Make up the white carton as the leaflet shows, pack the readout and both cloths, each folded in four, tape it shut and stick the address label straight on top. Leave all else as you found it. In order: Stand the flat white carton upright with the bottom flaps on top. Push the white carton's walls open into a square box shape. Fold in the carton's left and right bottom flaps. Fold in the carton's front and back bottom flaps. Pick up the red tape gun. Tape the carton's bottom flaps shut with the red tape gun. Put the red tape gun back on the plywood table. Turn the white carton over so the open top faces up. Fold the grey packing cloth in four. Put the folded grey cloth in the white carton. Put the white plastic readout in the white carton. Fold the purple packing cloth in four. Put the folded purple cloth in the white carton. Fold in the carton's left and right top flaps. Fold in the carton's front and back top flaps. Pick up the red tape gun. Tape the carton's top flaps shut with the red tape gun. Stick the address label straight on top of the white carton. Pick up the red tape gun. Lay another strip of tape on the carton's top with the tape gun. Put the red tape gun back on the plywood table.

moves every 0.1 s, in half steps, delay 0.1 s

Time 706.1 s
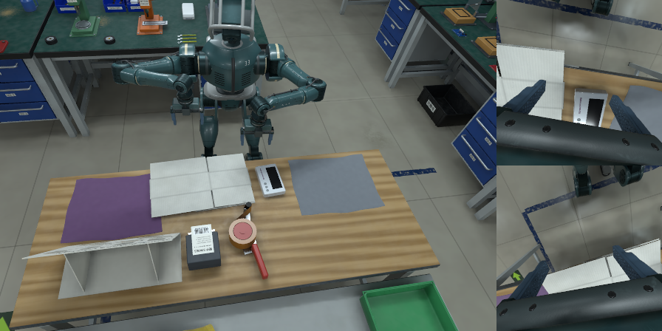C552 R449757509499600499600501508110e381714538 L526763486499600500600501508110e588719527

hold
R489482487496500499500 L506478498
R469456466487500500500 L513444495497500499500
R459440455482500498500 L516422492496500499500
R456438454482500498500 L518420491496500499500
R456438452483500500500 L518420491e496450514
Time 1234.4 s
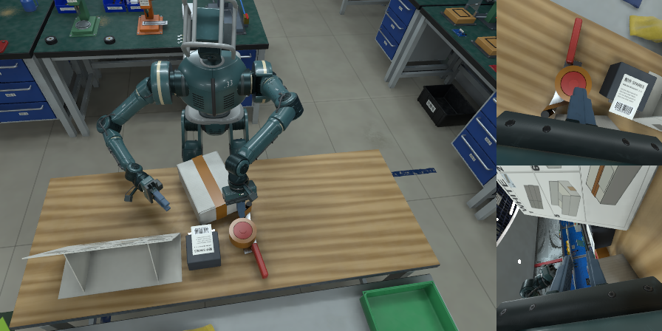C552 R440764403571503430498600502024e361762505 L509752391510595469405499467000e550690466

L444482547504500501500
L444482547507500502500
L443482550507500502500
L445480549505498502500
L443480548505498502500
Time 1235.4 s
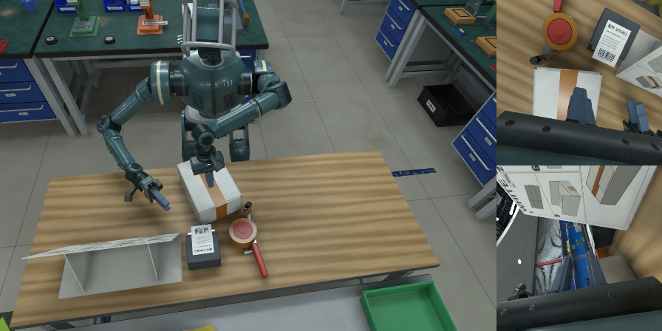C552 R440764403571503429498600502024e361762505 L481743415509597477406501466000e538680469

hold
hold
R502500499
R506502498
R514502497502500499500
R520502495
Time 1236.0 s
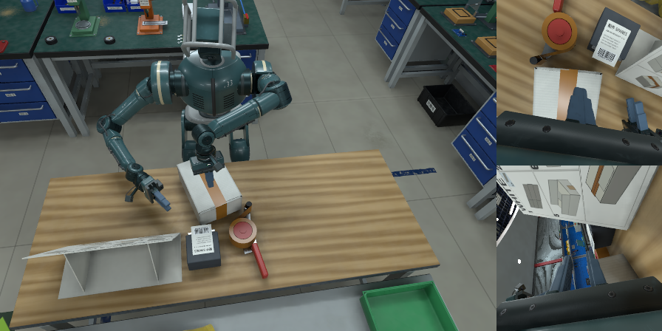C552 R441764402571503430498600502024e361762505 L481743415509597477406500466000e538680469

R523502494503498501500
R526504495504498501500
R528506494
R528506494503500501500
R528506494
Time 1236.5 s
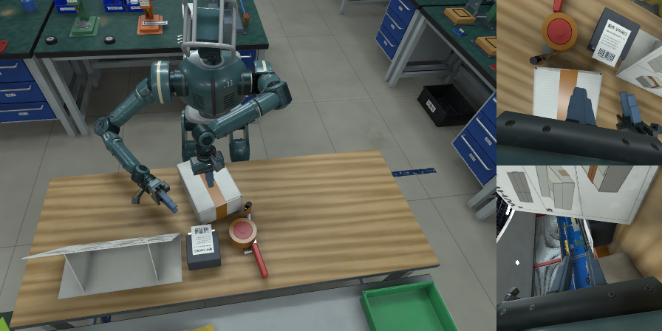C552 R448765401572505430498600505024e361759498 L482743415509597477406500466000e538680469

R521504495
R518506496503502501500e496460465
R513506495e493446462
R504506494e496452470
R499506496498500501500e496458476
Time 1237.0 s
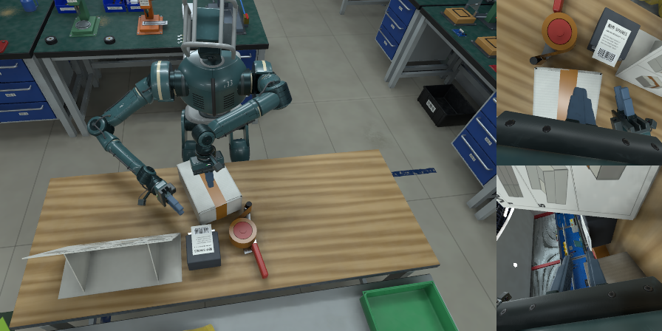C552 R454766399571507430497600506024e360749489 L482742415509597477406500466000e538680469

R493504498e495460480
R487504498498502501500e494456483
R482502498e495460487
R482502498498500501500e495464491
R483502500e495468493
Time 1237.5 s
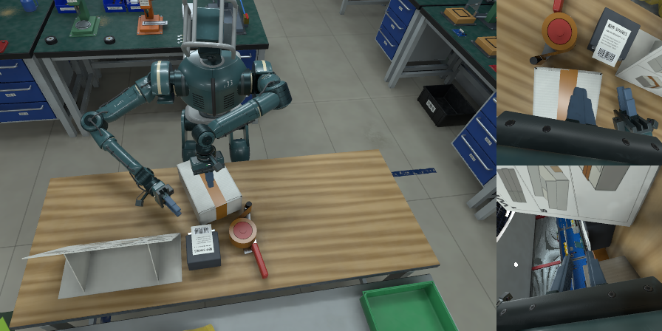C552 R451767399571505429497600504024e359737484 L482743415509597477406500466000e538680469

R481500500499500498500e496472495
R483498500499502498500e497478497
R487498500e497484499
R492500501e498492501
Re498494501
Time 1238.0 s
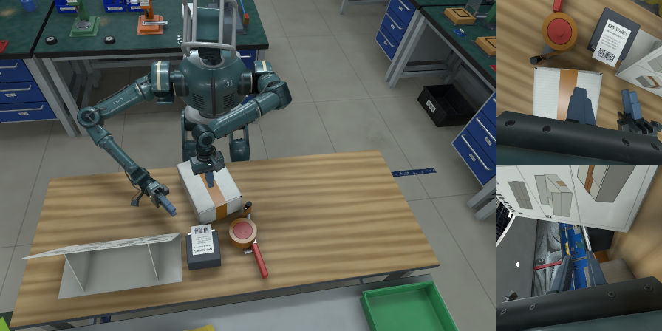C552 R447766399570504429498600503024e358730483 L482743415509597477406500466000e538680469

R498500501
hold
hold
R516510497498500501500
R530522496
R537526496500498500500
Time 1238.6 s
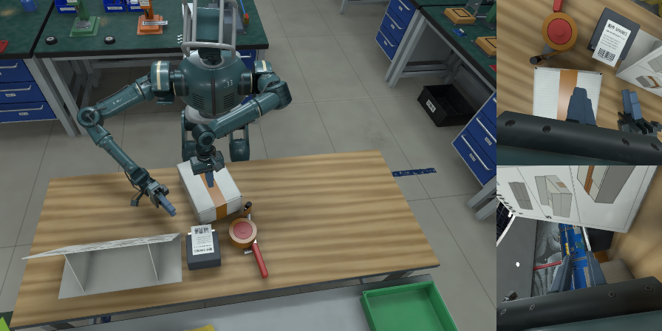C552 R448767399570504429497600502024e359730482 L481743415509597477406500466000e538680469

R534524494
R528516490
R523508488
R520506484
R520506484
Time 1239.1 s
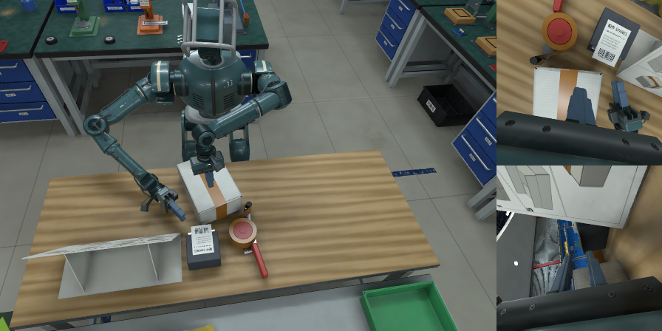C552 R456772396571504430497600502024e365735476 L482743415509597477406500466000e538680469

R518504485
R516504486
R512504492
hold
hold
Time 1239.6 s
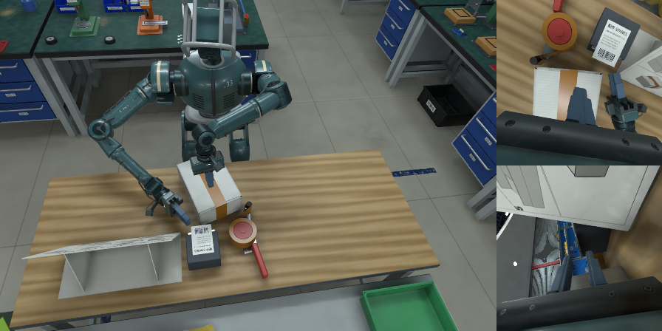C552 R461774393571504430497600503024e369737472 L482743415509597477406500466000e538680469

hold
R506500492500500500491
R515500482e517498483
R518500479e522498479
R516500479
